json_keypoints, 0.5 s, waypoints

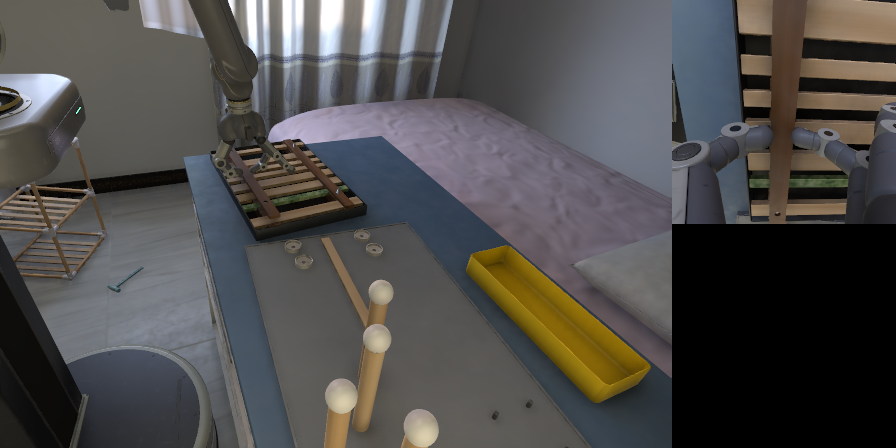R 456 308 837, 5 1 -100, 97 22 5, 18, tips 0 -23 158, 30 111 168, 0 18 161, -30 113 167. Base. Camera 406 -676 1366, 25 78 -57, 96 -25 7
{"arm": {"points": [450.7, 306.6, 956.6, 437.8, 303.9, 835.9, 475.0, 312.5, 837.7], "thumb": [0.0, -23.5, 157.9], "index": [30.3, 111.0, 168.1], "middle": [0.0, 18.1, 160.6], "ring": [-30.3, 113.2, 166.6]}, "base": [0.0, 0.0, 0.000]}

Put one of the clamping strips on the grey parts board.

{"arm": {"points": [450.7, 303.0, 980.0, 444.9, 301.9, 859.6, 467.7, 307.2, 860.7], "thumb": [0.0, -21.8, 156.7], "index": [30.3, 116.5, 163.2], "middle": [0.0, 14.5, 159.1], "ring": [-30.3, 117.4, 163.2]}, "base": [0.1, 0.0, 0.000]}
